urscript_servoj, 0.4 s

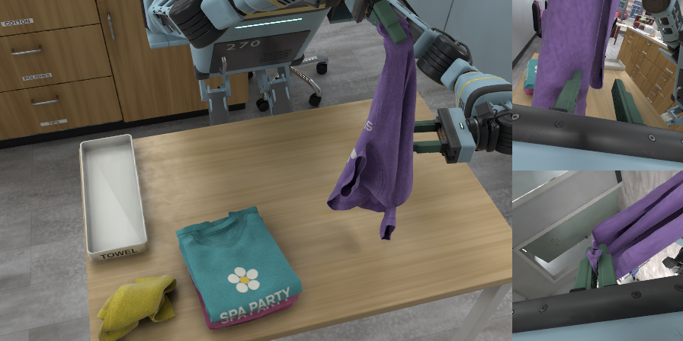R joints 148 -5 -59 57 47 -81 -32, 657 77 1307, 89 23 -40, -44 14 -89, 5. L joints 111 27 -52 43 -35 95 -78, 639 159 1044, -23 -97 -7, -97 23 0, 42. Torso joints 319. Base. Camera 1325 -328 1828, -64 17 -75, 24 97 1
servoj([2.5796, -0.0902, -1.0300, 1.0032, 0.8160, -1.4125, -0.5581]) # right
rq_move(244) # right
servoj([1.9337, 0.4675, -0.9047, 0.7489, -0.6115, 1.6655, -1.3533]) # left
rq_move(158) # left
set_torso([0.319])
set_base([0.000, 0.000, 0.0000])

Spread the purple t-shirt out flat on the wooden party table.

servoj([2.5330, -0.0336, -0.9696, 1.0537, 0.9004, -1.3384, -0.6975]) # right
rq_move(241) # right
servoj([1.9517, 0.4534, -0.9054, 0.6873, -0.6113, 1.7242, -1.3708]) # left
rq_move(165) # left
